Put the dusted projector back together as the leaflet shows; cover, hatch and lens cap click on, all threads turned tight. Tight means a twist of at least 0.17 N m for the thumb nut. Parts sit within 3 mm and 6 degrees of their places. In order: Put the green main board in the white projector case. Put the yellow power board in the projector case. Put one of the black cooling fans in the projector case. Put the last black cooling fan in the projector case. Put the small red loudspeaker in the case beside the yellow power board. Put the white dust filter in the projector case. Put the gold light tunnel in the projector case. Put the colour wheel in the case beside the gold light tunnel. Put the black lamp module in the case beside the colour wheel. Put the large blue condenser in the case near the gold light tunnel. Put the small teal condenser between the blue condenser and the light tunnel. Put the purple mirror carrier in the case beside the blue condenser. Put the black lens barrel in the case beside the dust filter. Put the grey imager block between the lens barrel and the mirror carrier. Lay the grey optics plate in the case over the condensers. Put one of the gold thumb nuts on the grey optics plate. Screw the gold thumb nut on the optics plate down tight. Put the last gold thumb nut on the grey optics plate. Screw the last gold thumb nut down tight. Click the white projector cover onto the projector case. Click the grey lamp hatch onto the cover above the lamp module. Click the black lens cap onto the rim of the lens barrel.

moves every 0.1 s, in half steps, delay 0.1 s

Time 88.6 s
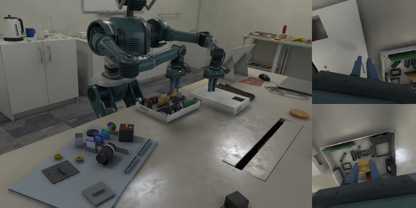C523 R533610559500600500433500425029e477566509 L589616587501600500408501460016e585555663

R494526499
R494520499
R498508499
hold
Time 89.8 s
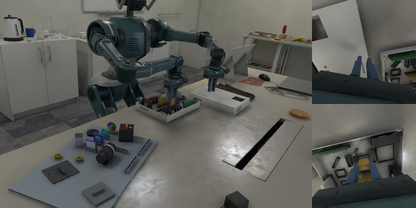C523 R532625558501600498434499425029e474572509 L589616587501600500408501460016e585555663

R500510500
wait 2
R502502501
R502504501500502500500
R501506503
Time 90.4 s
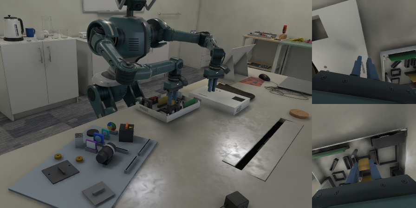C523 R532627558501600498434500425029e474574510 L589616587501600500408501460016e585555663

R499508502
R500512500
R501512498
R500512500
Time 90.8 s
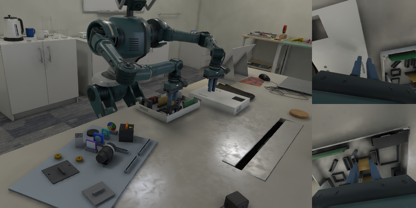C523 R532629558501600498433500425029e474575510 L589616587501600500408501460016e585555663

R500510500
R500510500
R500508500
hold
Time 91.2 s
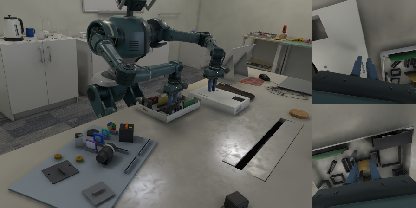C523 R532631558501600498433500425029e474576510 L589616587501600500408501460016e585555663

hold
R500500500
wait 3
R500500500500500500510
R500500500500500500509
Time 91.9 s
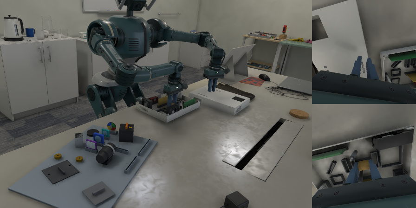C523 R532631558501600498433500425030e474576510 L589616587501600500408501460016e585555663

hold
hold
R500490500
R500450500
R494416493
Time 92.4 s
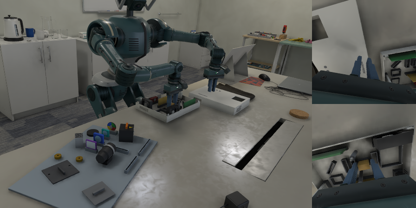C523 R532631558501600499433500425038e474576510 L589616587501600500408501460016e585555663

R467424467501496498500
R436456439500490500496
R417480419500488500500
R412492415500486500496
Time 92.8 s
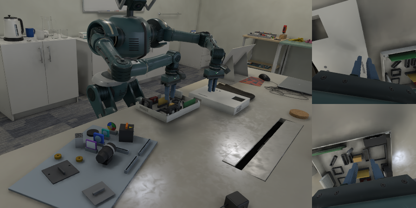C523 R526617551502600499436500423034e467569504 L589616587501600500408501460016e585555663

R408500413502486501500
R407500412501486503496
R408500413501486503500
R408500413499486502496
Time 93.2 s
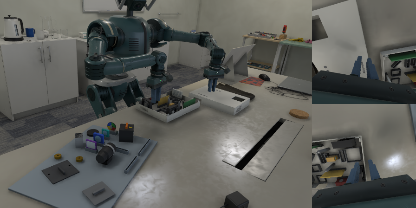C523 R507616533502600500444501417026e441566496 L589616587501600500408501460016e585555663

R408498413499486502500
R410498414500486500496
R409498411500486500500
R409498411499486502500
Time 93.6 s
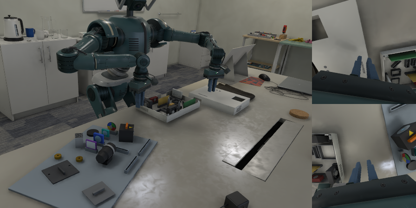C523 R488616514501600500452500412018e414560497 L589616587501600500408501460016e585555663

R411498412501486503500
R412498415502486501500
R424498427500488500500
R442500444
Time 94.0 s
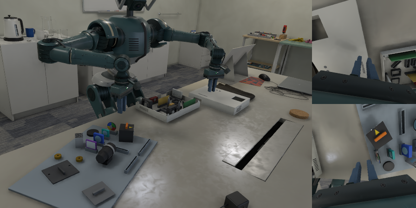C523 R469615496501600501461501408018e394554504 L589616587501600500408501460016e585555663

R470500470499496502500
hold
R500500500
hold
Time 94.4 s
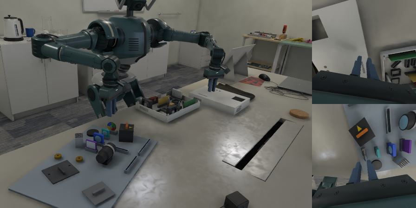C523 R462615488500600501465501406018e389551507 L589616587501600500408501460016e585555663

R503508499
R504532497498498499500
R504554495496498498500
R502556496
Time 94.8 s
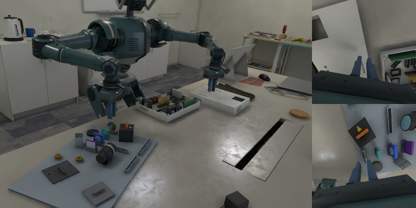C523 R462619488500600500466500406018e390552507 L589616587501600500408501460016e585555663

R501542498
R500522500
hold
hold
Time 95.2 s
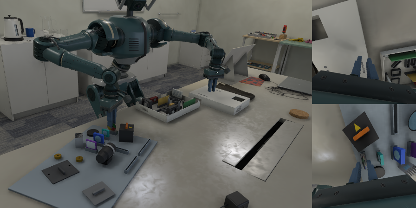C523 R462627488501600499466499406018e391554506 L589616587501600500408501460016e585555663

R500500500500500500496
hold
R500500500500500500496
hold
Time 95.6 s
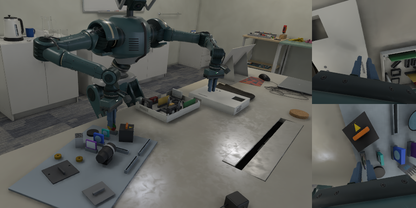C523 R462627488501600499466499406011e391554506 L589616587501600500408501460016e585555663

R500500500500500500497
hold
R500500500500500500497
hold
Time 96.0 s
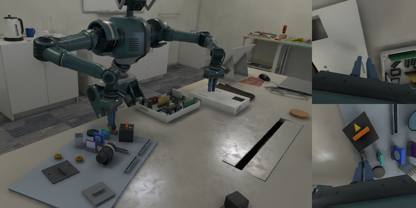C523 R462627488501600499466499406003e391554506 L589616587501600500408501460016e585555663

hold
hold
R500486500
R500466500500500500506
R501430498
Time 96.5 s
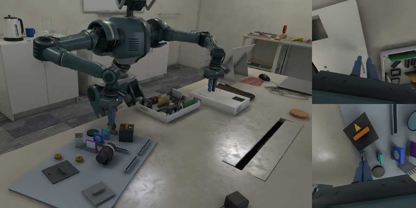C523 R462625488501600499466499406002e391553506 L589616587501600500408501460016e585555663

R505406504
R527424528499504502500
R554458554499510502500
R574488572502512501500e562516463
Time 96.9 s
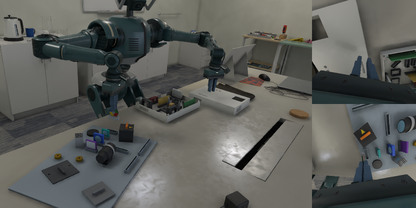C523 R466610491501600498464499407002e390552506 L589616587501600500408501460016e585555663

R582502578502514501500
R583508581502514501500
R583510583501514498500
R582510580501514498500
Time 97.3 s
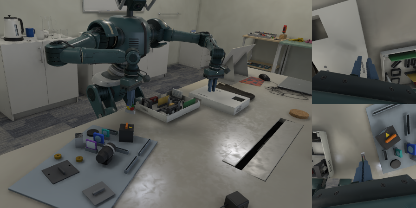C523 R483610508500600499455499411002e406556499 L589616587501600500408501460016e585555663

R583508581503514499500
R585508582502514501500
R583508581500514500500e619520496
R583508583500516500500e619516505
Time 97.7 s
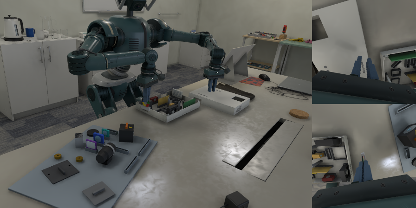C523 R500612525500600500446500416002e428562495 L589616587501600500408501460016e585555663

R583508581501516498500
R582510580503514499500
R581508578501514498500
R570506568500512500500
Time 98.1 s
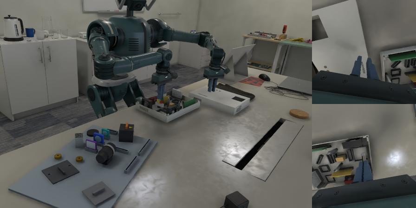C523 R517613542500600500437500422002e453566498 L589616587501600500408501460016e585555663

R554504554500508500500
R530502530501504498500
R511500510501502498500
hold
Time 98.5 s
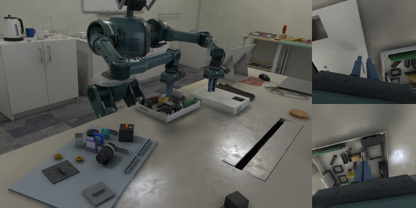C523 R527614552500600500433500426002e468568504 L589616587501600500408501460016e585555663

R500500500
R500506500
R500530500
R498552499499500497500
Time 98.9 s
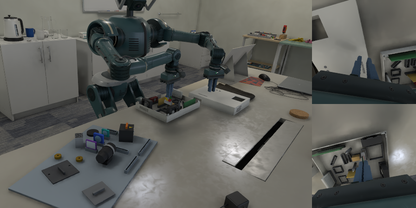C523 R527615552500600500433500426002e468568504 L589616587501600500408501460016e585555663

R498542499
hold
hold
R500500500
hold
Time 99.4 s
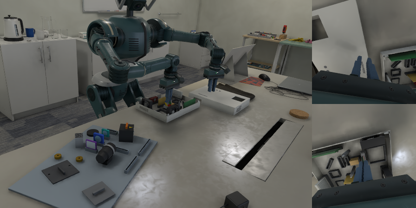C523 R527622552502600500433501426002e467572505 L589616587501600500408501460016e585555663

R500502500
R500504500497500501500
R500508500
R500510500
R500512500
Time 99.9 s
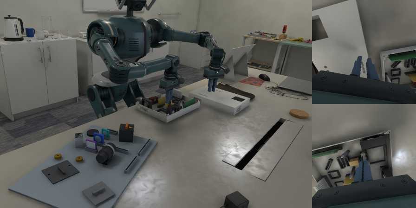C523 R527623552501600498433500426002e467572505 L589616587501600500408501460016e585555663

R500512500
R500512500
R500510500
R500510500
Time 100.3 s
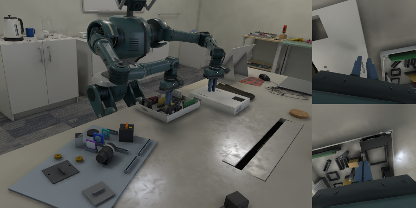C523 R527626552501600498433500426002e467573505 L589616587501600500408501460016e585555663

hold
hold
R500502500500500500510
R500502500500500500509
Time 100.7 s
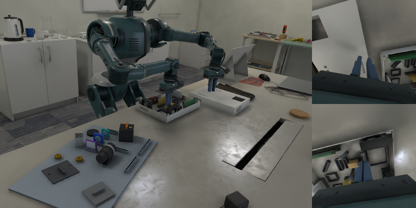C523 R527626552501600498433500426002e467573505 L589616587501600500408501460016e585555663

hold
hold
R500498500
R500472500
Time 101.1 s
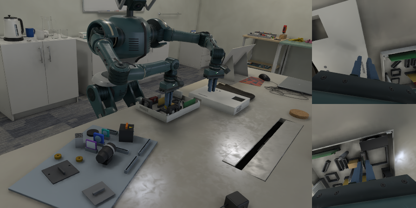C523 R527626552501600498433500426011e467574505 L589616587501600500408501460016e585555663

R499440497
R477442465500512500500
R450468423500524500511
R433488398502532501500
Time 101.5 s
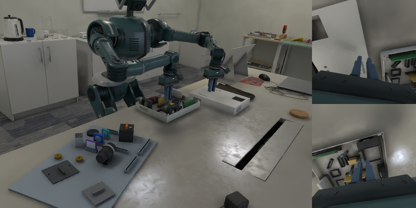C523 R524617547501600498429500429011e465570503 L589616587501600500408501460016e585555663

R431492393502534501500
R432494395500534500500
R430492394500534500500
R430492394501534503500
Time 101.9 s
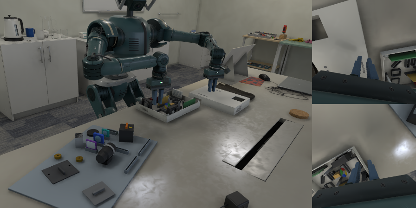C523 R509615525501600499414501448022e442567496 L589616587501600500408501460016e585555663

R432492395501536503500e408472499
R432492395500534500500
R432490395500534500500
R432492395500534500500
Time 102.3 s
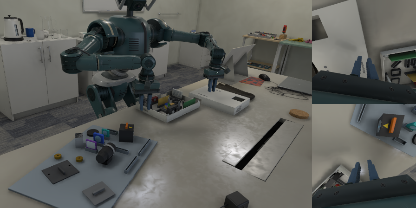C523 R495614502501600500404501471022e422561495 L589616587501600500408501460016e585555663

R432492395499534502500
R441492408499528502500
R453494427500524500500
R471498458500514500500
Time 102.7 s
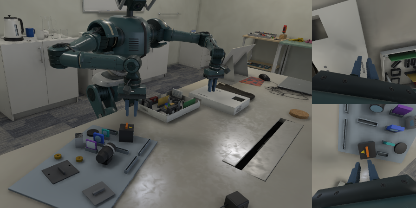C523 R482612482500600500400500493022e409558498 L589616587501600500408501460016e585555663

R489498481
hold
hold
R499528502497502501500
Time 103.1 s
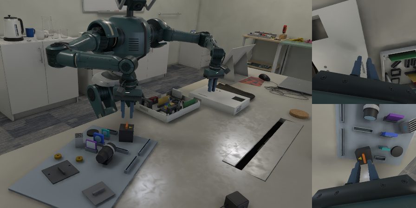C523 R480612478500600500400500498022e407557498 L589616587501600500408501460016e585555663

R499554502496502500500
R499560502
R502542501
R501522498
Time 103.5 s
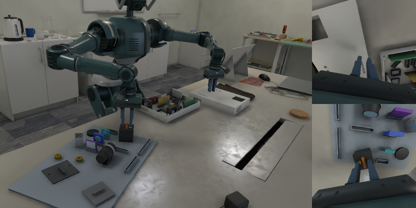C523 R480621478500600498400500499022e407559499 L589616587501600500408501460016e585555663

R500508500
hold
R500500500499500502496
hold
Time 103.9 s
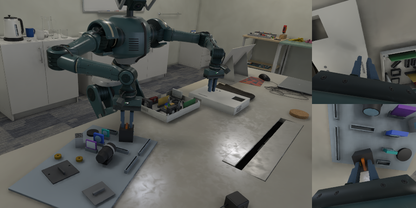C523 R480623478500600498400500499021e407560499 L589616587501600500408501460016e585555663

R500500500500500500496
hold
R500500500500500500496
hold
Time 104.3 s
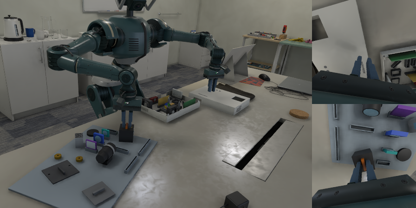C523 R480623478500600498400500499010e407560499 L589616587501600500408501460016e585555663

R500500500500500500497
hold
hold
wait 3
R500464500
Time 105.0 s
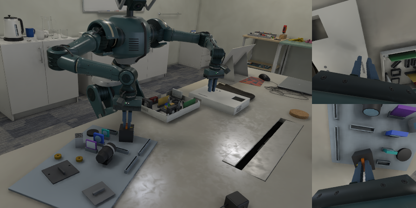C523 R480623478500600498400500499008e407560499 L589616587501600500408501460016e585555663

R506434507500498500500
R530434545500484500500e517484492
R552458586500468500500
R566470608502460501500
